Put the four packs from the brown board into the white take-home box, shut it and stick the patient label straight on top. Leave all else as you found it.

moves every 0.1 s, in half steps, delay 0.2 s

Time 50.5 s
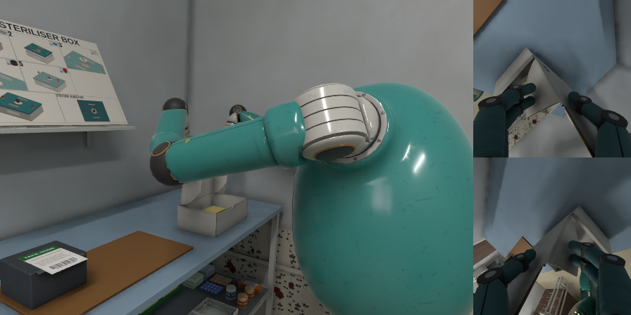C508 R485553545462585463582549528050t500466645i512533647m488534646e571534541 L466554504508585553474451583051t500534645i512467646m488466647e468533404

R528524486510494529500 L527526487517506524500
R528526486510492529500 L528528486517506526500e511548458
R527528487510494531500m500498500 L528530486516506530500
R525530487512494533500 L525532487516506532500
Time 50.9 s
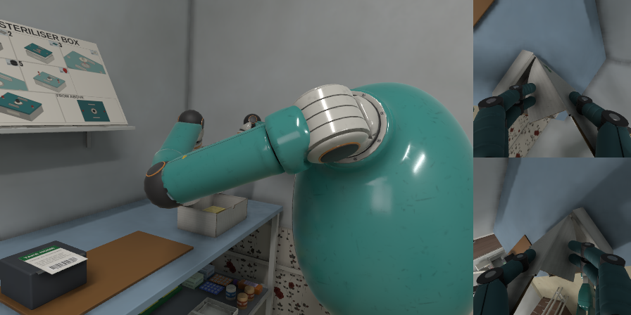C508 R491558543447578467569562536050t500466645i512533647m488533647e586546540 L472559501496578563487437577051t500535645i512467646m488467647e469542395

R525530489516494532500 L523534487516506532500t500498501
R521528491516492528500 L521532487512510531500
R516522496514482514500m500498499e526522485 L513524488501518520500t500497500
R508514503512474498500 L503516492491526509500m500501500
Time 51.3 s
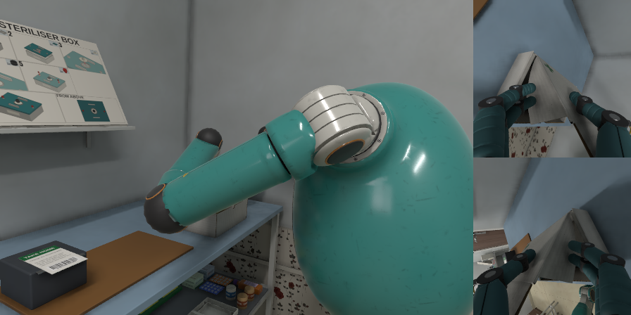C508 R496564541433569472554571545050t500466645i512533647m488533647e601556535 L476564498483568571504428570051t500536646i512467646m488467647e472550387

R505508505509470489500 L495510493484530500500
R503506508510468483500 L495508493479532497500t500496499
R503504506514470484500 L495504495478530501500t500495499
R502504504518472486500t500502500 L498504496477528507500m500500499
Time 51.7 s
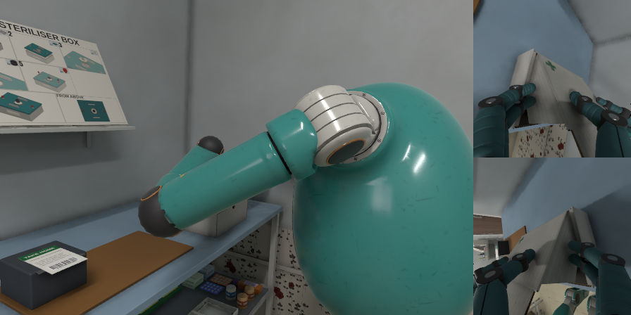C508 R498567541442574464544565562051t500465645i512533647m488533646e597552538 L478567496495574568524435572051t500536646i512467646m488467647e468544385

R502504504525474489500m500501500 L498504496475524513500m500499500
R502502504527476490500 L500502498476524515500t500496500
R502504500527476490500 L500502498476524517500
R502506500529478492500 L502506498476524517500
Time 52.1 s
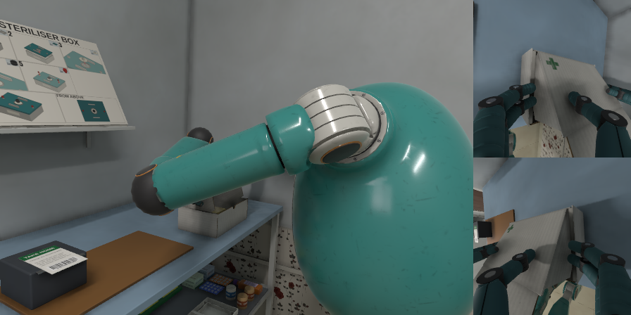C508 R499568542456584467535549580049t500466645i512533647m488532646e592545541 L477568495501584554543451575049t500534645i512467646m488467646e465535391

R504514498528478494500 L504516498478522519500
R505526495528478496500 L506526497480522521500t500499500
R507532495526480497500 L508532497482520520500
R507526495522482499500 L508526499484518516500
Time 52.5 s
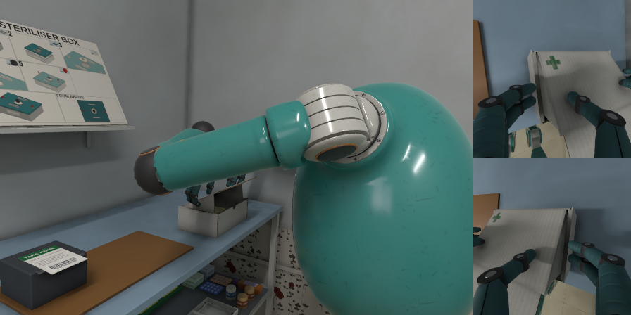C508 R499570542464591477524532591049t500466645i512533647m488533646e590542543 L478571494497591542560468573049t500533646i512467646m488467647e465529398

R502496502514488498500e496498502 L502496498491510509500
R495460509t500499500 L494462499497504504500t500500499
R487436512 L488440498t500501500
R479430511500502502500 L490430497500504500500t500502500
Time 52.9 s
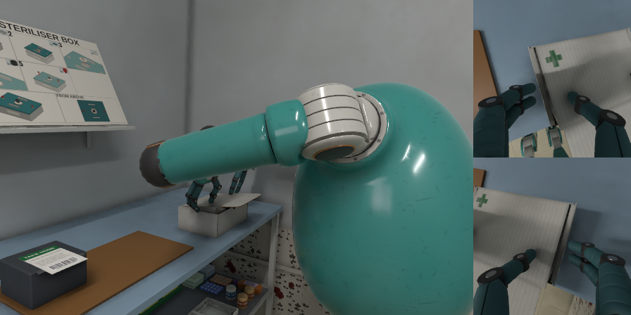C508 R500570542468594486514519597049t500467645i512533647m488533646e589541543 L478571494492594534570481569048t500532646i512467646m488467647e464526402

R454450500500504502500 L499426496500518502500
R426472489500506502500 L513426494499532504500
R409490481500508502500 L521432491497540504500
R406500478500508502500 L525440491497542506500
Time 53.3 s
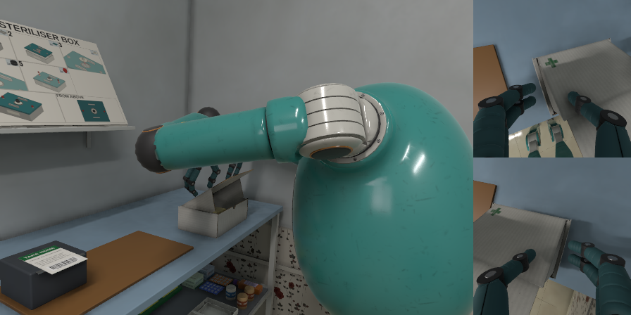C508 R493560543467593487516519597050t500466645i512533647m488533646e579534544 L478557493494593535577482562050t500534645i512467646m488467647e462517402

R412514473500506502500 L531446492497544506500
R418524472502506502500e432500460 L537450493497546506500
R425536469502506502500e440506457 L544460496497546504500
R429542469501506504500 L553468501497544504500
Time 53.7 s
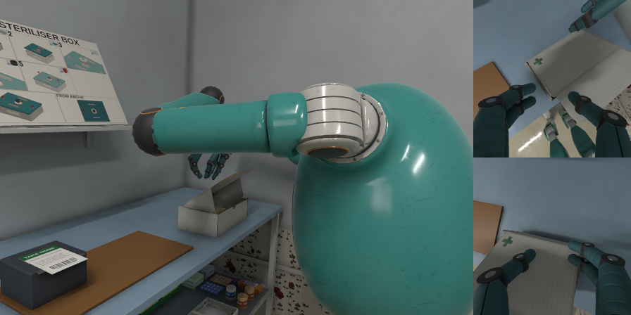C508 R471562537465593489521519596050t500466645i512533647m488533646e562532537 L485544491501594534594488531050t500534645i512467646m488467647e462510403

R440540473 L565480504497544506500
R455532478500504502500 L573488507497546506500
R472518487 L578494508497546506500
R487508496 L578494510497544506500e524498545
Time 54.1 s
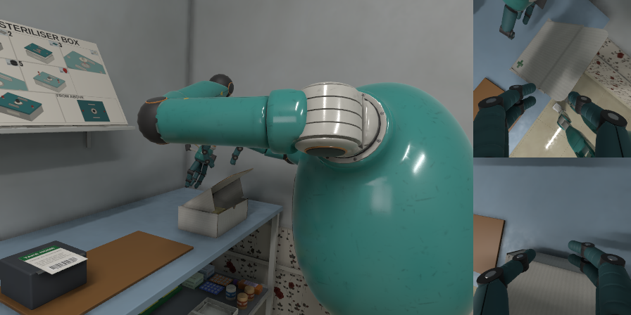C508 R459569532464593490523519595050t500466645i512533647m488533646e552533529 L496539491507595531600492502050t500534645i512467646m488467647e464506409

L572496509497538504500
L557498507497530504500
L535498504498520502500
L514500502
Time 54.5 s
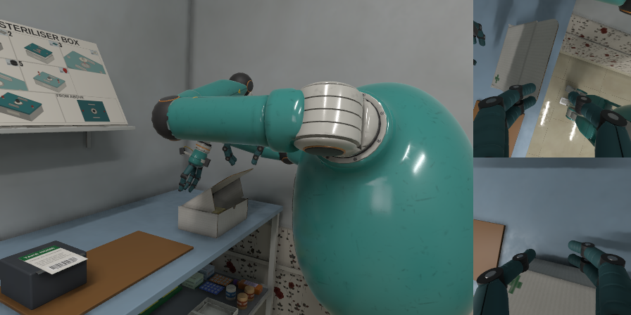C508 R457571531464593490524519595050t500466645i512533647m488533646e551532528 L512537492512596526596496471050t500534645i512467646m488467647e469505418

R500502498
L500500500500500500500
hold
hold
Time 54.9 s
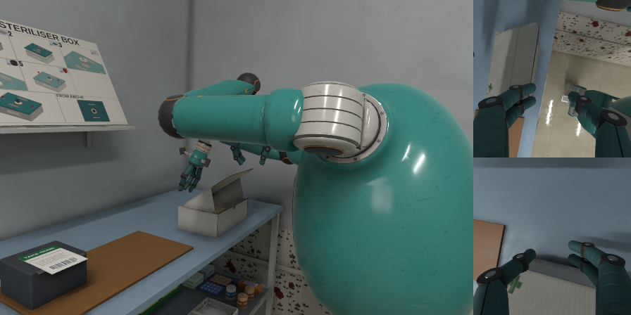C508 R457571530464593491524519595050t500466645i512533647m488533646e551533528 L515537493512596524594497465050t500534645i512467646m488467647e470504419

R508522497 L509514505496502497500
R513544494 L517528510489502491500
R519558493500498500500 L522538513485502490500
R521552493 L520538516487504490500
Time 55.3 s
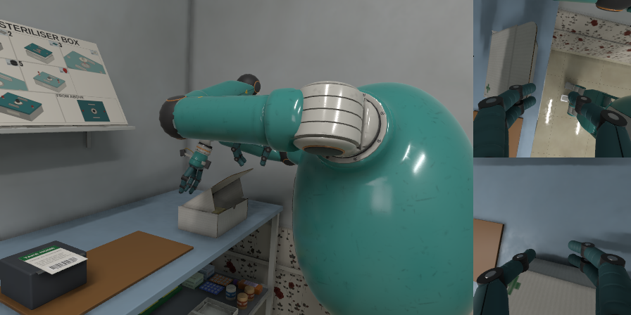C508 R458577530464593491524519595050t500466645i512533647m488533646e553535528 L518541494516597519593491465050t500534645i512467646m488467647e471506421

R521540491 L508534513491502493500
R517522492 L493528509
R511508495 L487522506500500500500
R506504497 L487522506
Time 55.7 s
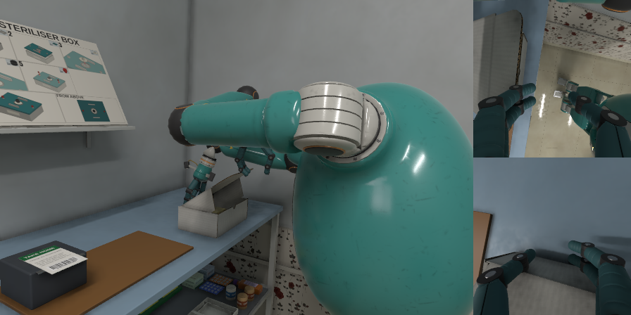C508 R462584528464593490523519595050t500466645i512533647m488533646e558541529 L519547496520597513592486464050t500534645i512467646m488467647e474509424

L487522506
L487524506
L485526506m500493501
L483528506i500496501m500489501
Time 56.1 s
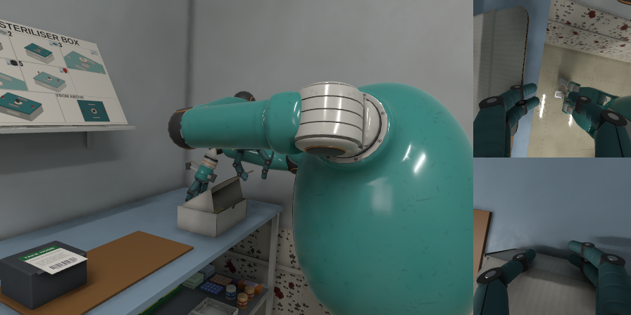C508 R463584528463592491524519595050t500466645i512533647m488533646e558541529 L518551497520597513592486463044t500534645i512471646m488475646e474511423

L485528506i500493502m500487502
L485528506i500490502m500483502
Rm500500501 L489528505i500490502m500483502
L484528504i500488502m500479502
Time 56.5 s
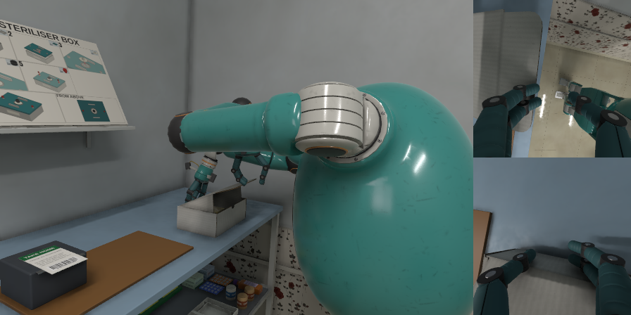C508 R462584528463592490524520595049t500466645i512533647m488533646e558541529 L517557497521597513592485463041t500534645i512474645m488478644e474514423

Rm500500501 L483528506501500504500i500486502m500476503
L489526505501500504500i500493501
L496522502502500504500i500502499
Rm500500499 L496520501502500504500m500498500
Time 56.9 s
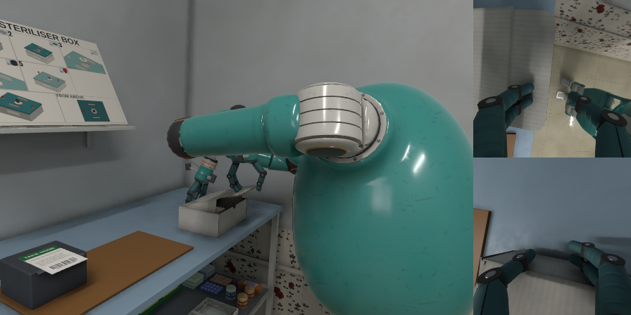C508 R463585528464593490524519595050t500466645i512533647m488533647e558542529 L514562498519597513592487464057t500534645i512462647m488458647e474516423

L496514501i500504499m500502500
L498508502m500504500
Lm500506500
Lm500507500
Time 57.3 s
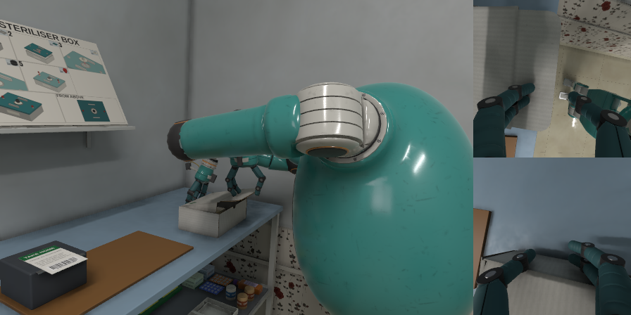C508 R463585528464593490524519595050t500466645i512533647m488533646e558542529 L514565499517597514593489464055t500534645i512466646m488458647e474518422

Lm500508500
Lm500508500
Lm500507500
hold
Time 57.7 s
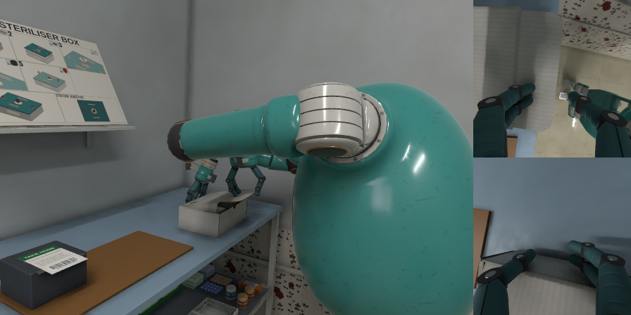C508 R463585528464593490524519595050t500466645i512533647m488533646e558542529 L514565499517597514592489464051t500534645i512466646m488465647e474518422

Lm500504499
L506494497500500502500m500503499
L515480494
L521470491502498504500
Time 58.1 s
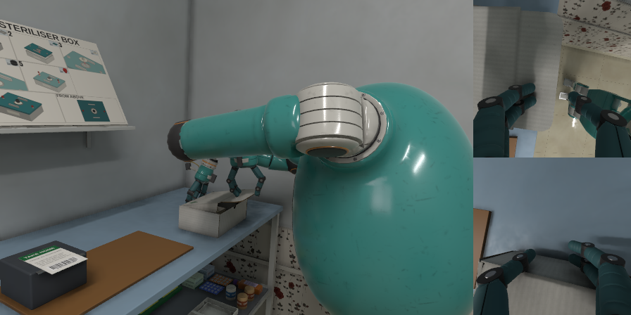C508 R463585528464593490523519595050t500466645i512533647m488533646e558542529 L514564499517597515592490463049t500534645i512466646m488469646e474517422

L525464491502498504500m500499500
L525462491502500504500
L523462493502500504500m500498500
L517466494503498506500
